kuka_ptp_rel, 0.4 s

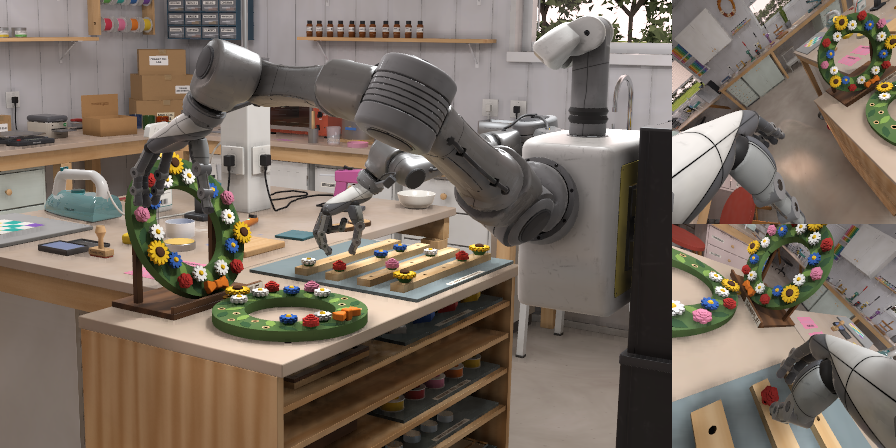R joints 71 67 -74 113 65 -49 38, 676 -201 935, 0 0 -100, 84 54 0, 36, tips 14 25 134, 26 77 135, 7 77 135, -11 44 71. L joints 34 117 -22 120 100 -56 33, 523 497 1152, 0 0 -100, -100 0 0, 104, tips 9 10 133, 25 -112 135, 6 -113 135, -11 -113 131. Torso joints 664. Base. Camera -546 1704 1421, 53 -82 -19, -84 -54 1

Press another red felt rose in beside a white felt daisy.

R: PTP_REL {A1 -2.07, A2 -1.20, A3 -1.61, A4 -0.90, A5 -3.62, A6 2.09, A7 1.31}
R: GRIP(27.6)
R: SET_thumb({thumb_x 0.9, thumb_y 5.9, thumb_z 0.0})
R: SET_index({index_x 0.0, index_y -4.1, index_z 0.5})
R: SET_middle({middle_x 0.1, middle_y -3.4, middle_z 0.4})
L: PTP_REL {A1 -0.05, A2 0.22, A3 -0.30, A4 0.15, A5 0.00, A6 0.44, A7 0.01}
SET_torso({t1 1.4})
